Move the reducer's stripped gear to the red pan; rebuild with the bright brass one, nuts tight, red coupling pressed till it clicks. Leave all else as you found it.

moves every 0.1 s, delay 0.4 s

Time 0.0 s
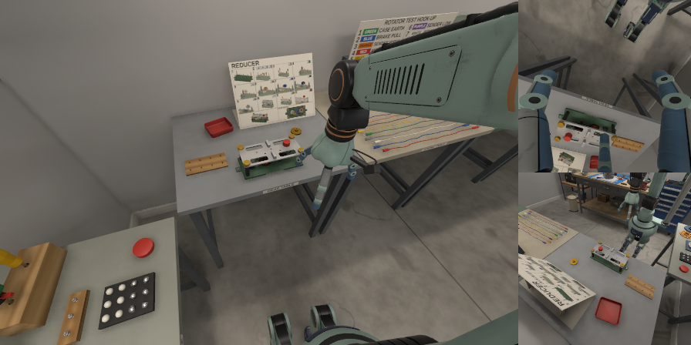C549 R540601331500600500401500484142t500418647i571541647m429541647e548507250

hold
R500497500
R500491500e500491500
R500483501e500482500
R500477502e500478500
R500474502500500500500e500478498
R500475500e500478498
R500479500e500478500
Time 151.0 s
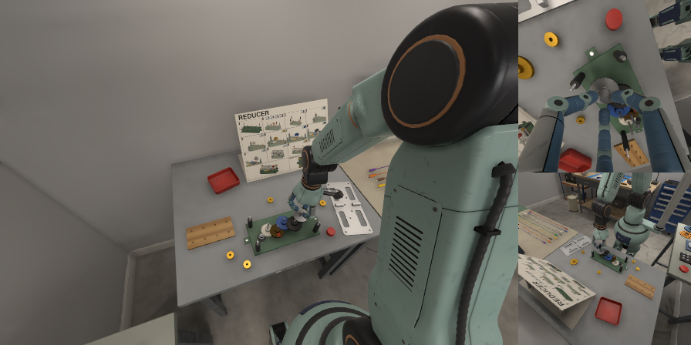C549 R538654339500600499432499426024t500480646i517510646m483510646e543518291

Rt500499500i498499500m501500500
Rt500506497i493496496m507496496
Rt500512493i486492491m515491490
Rt500517490i481489487m520488486
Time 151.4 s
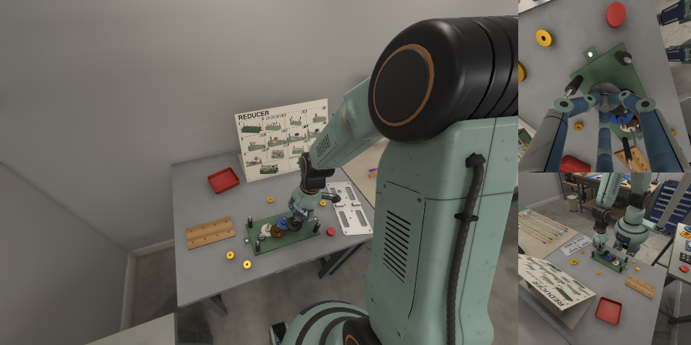C549 R538659339500600499432499427014t500486647i513508647m487507647e542521296

Rt500516491m519489487
hold
hold
hold
hold
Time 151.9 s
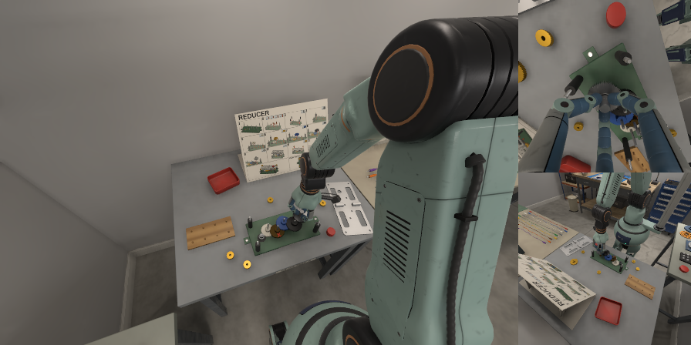C549 R538659339500600499432499427010t500487646i512507646m489506646e543521296

R500499499
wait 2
R500493499
R500486499
R500485499
R500487500
R500492500
hold
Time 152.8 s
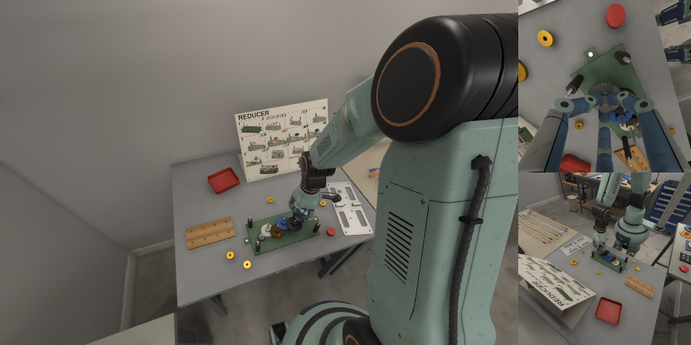C549 R538657339500600499432499427010t500487646i511507646m488506646e543521295

R500498500
hold
R500499501
R498495507
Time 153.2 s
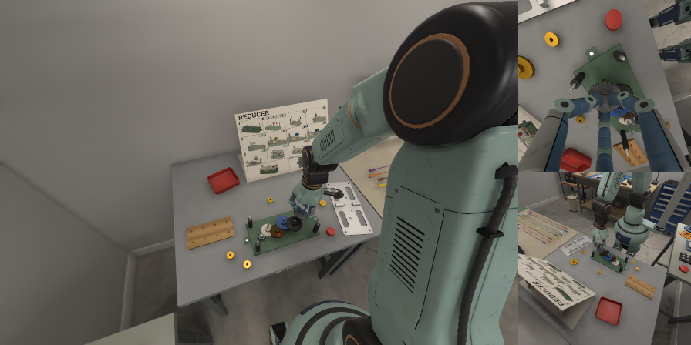C549 R538653339500600499432499426010t500488646i511507646m488506646e543518291

R494491514
R489493526
R486500536
R485510540
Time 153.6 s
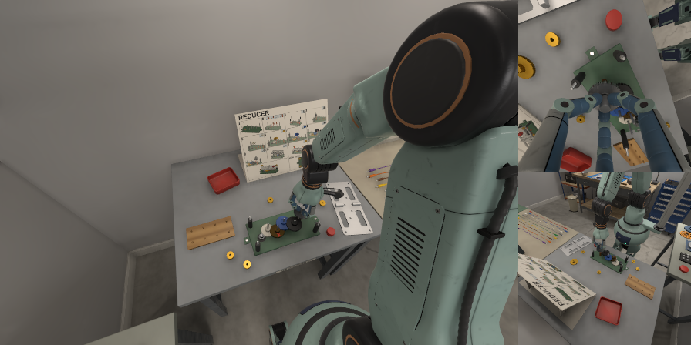C549 R538652339500600499432499427010t500488646i511507646m488506646e543518291

R485520539
R486528535
R488532529
R493530519
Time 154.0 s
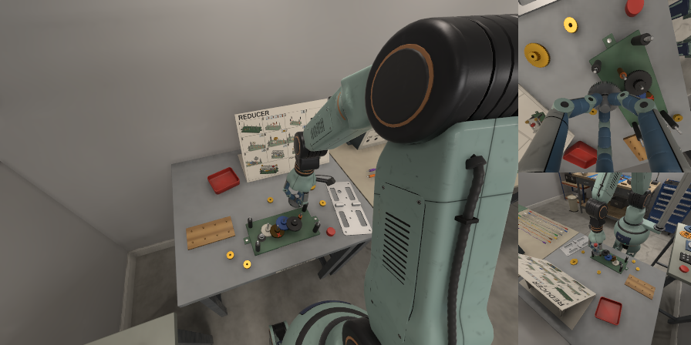C549 R533651352500600499432499426010t500488646i511507646m488506646e541521295

R496527511
R498521505
R499515501t500511495i487491492m514492492
R500507499t500504499i495497498m505497498
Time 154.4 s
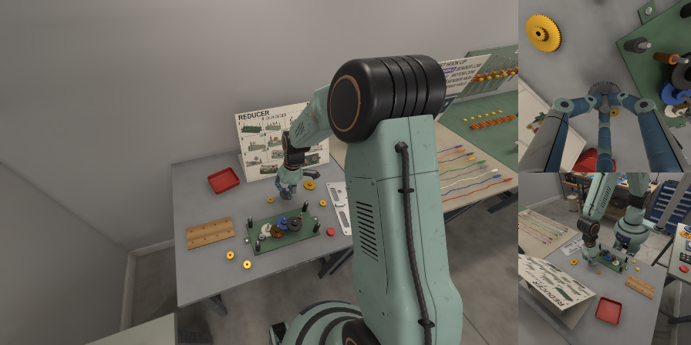C549 R527664366500600498432499426010t500488646i511507646m488506646e537533310

Rt500499500i501501500m499501500
Rt500497500i503502500m497502500
Rt500496499i503502499m497502499
hold
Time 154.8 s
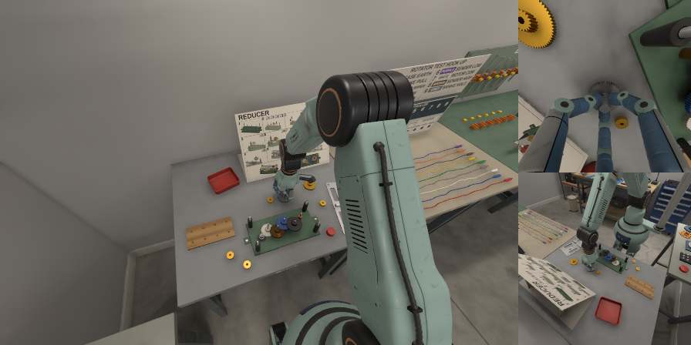C549 R526672368500600499432499426010t500487646i512507646m488506646e536540316

Rt500497500i502501500m498501500
Ri502501501m498501501
Rt500498501
Rm499501501
